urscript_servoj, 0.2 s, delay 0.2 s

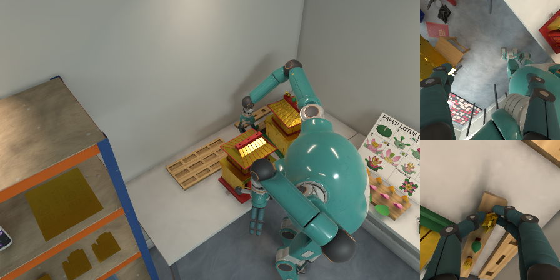R joints 94 93 -115 104 94 -48 37, 395 -459 790, 2 -1 -100, 98 -18 2, 13, tips 0 -15 145, 12 13 146, -12 15 147. L joints 75 137 -20 127 -35 104 -56, 199 349 1200, 0 0 -100, 0 -100 0, 126, tips 0 75 145, 12 -74 147, -12 -74 147. Torso joints 455. Base. Camera 125 1047 2268, 22 -67 -71, -96 -27 -5
servoj([1.6396, 1.6225, -2.0029, 1.8221, 1.6352, -0.8302, 0.6544]) # right
rq_move(229) # right
set_thumb([0.000, -0.015, 0.145]) # right
set_index([0.012, 0.013, 0.146]) # right
set_middle([-0.012, 0.015, 0.147]) # right
servoj([1.3102, 2.3848, -0.3547, 2.2110, -0.6077, 1.8236, -0.9779]) # left
rq_move(0) # left
set_thumb([0.000, 0.075, 0.145]) # left
set_index([0.012, -0.074, 0.147]) # left
set_middle([-0.012, -0.074, 0.147]) # left
set_torso([0.455])
set_base([0.000, 0.000, 0.0000])

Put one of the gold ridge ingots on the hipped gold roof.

servoj([1.7713, 1.7540, -1.8999, 1.9368, 1.6793, -1.0602, 0.6582]) # right
rq_move(239) # right
set_thumb([0.000, -0.013, 0.145]) # right
set_index([0.012, 0.013, 0.145]) # right
set_middle([-0.012, 0.011, 0.146]) # right
servoj([1.3092, 2.3840, -0.3545, 2.2107, -0.6084, 1.8234, -0.9777]) # left
set_base([0.000, 0.000, -0.0001])
